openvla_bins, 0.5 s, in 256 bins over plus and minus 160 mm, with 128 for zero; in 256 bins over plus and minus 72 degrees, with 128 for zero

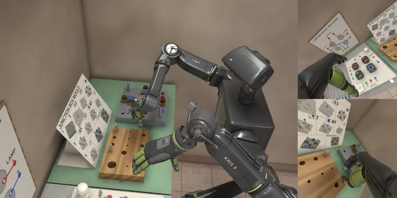R -60 103 1485, -3 75 66, -43 -61 67, 30, tips 15 24 124, 24 69 125, 6 69 125, -10 40 66, -21 39 60. L 24 200 866, -3 77 63, 100 8 -5, 96, tips 15 12 123, 21 -106 124, 4 -106 125, -13 -107 122, -28 -104 102. Base. Camera 1173, 3 -77 -63

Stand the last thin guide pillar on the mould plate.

56 181 73 128 109 112 80 128 128 128 128 128 128 128 128 128 128 128 128 128 128 128 128 128 128 128 128 128 255 128 128 128 128 128 128 128 128 128 128 128 128 128 128 128 128 128 128
